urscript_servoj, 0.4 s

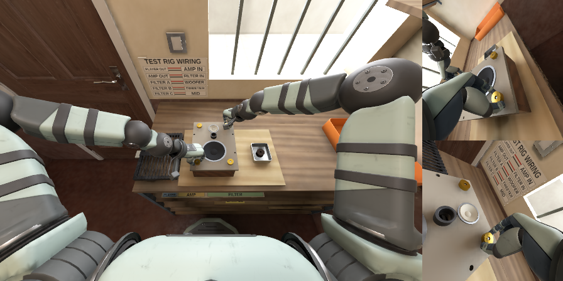R joints 126 14 34 98 20 4 -30, 574 -77 124, 1 0 -100, 91 41 1, 10, tips 13 24 104, 12 56 105, 6 37 53, -9 35 48. L joints 127 35 46 134 23 9 -63, 380 57 123, 0 1 -100, -47 88 1, 10, tips 14 -24 104, 13 -56 105, 6 -38 53, -9 -35 48. Torso joints 754. Base. Head 0 55. Camera 127 0 636, 57 0 -82, 0 -100 0
servoj([2.1947, 0.2394, 0.5849, 1.7118, 0.3433, 0.0612, -0.5266]) # right
rq_move(224) # right
set_thumb([0.013, 0.024, 0.104]) # right
set_index([0.012, 0.056, 0.105]) # right
set_middle([0.006, 0.037, 0.053]) # right
set_ring([-0.009, 0.035, 0.048]) # right
servoj([2.2140, 0.6187, 0.8001, 2.3343, 0.4070, 0.1634, -1.1072]) # left
rq_move(223) # left
set_thumb([0.014, -0.024, 0.104]) # left
set_index([0.013, -0.056, 0.105]) # left
set_middle([0.006, -0.038, 0.053]) # left
set_ring([-0.009, -0.035, 0.048]) # left
set_torso([0.754])
set_base([0.000, 0.000, 0.0000])
set_head([0.0015, 0.9597])

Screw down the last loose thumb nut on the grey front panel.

servoj([2.1524, -0.0433, 0.7197, 1.5793, 0.9529, 0.0295, 0.3764]) # right
rq_move(255) # right
set_thumb([0.014, 0.037, 0.100]) # right
set_index([0.015, 0.044, 0.102]) # right
set_ring([-0.009, 0.036, 0.046]) # right
servoj([2.1620, 0.5388, 0.7758, 2.0311, 0.3158, -0.5168, -1.8605]) # left
rq_move(255) # left
set_thumb([0.013, -0.035, 0.101]) # left
set_index([0.014, -0.044, 0.102]) # left
set_ring([-0.009, -0.036, 0.047]) # left
set_torso([0.752])
set_base([0.000, 0.000, 0.0001])
